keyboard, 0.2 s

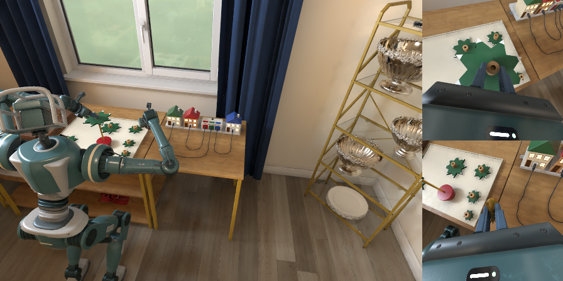R -344 918 1262, -26 75 61, 91 -1 40, 12. L -674 903 1327, 44 73 52, 76 0 -65, 27. Base. Camera 1147, 3 63 78, 100 -4 0

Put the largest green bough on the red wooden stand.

R> x12 L> f11 x9
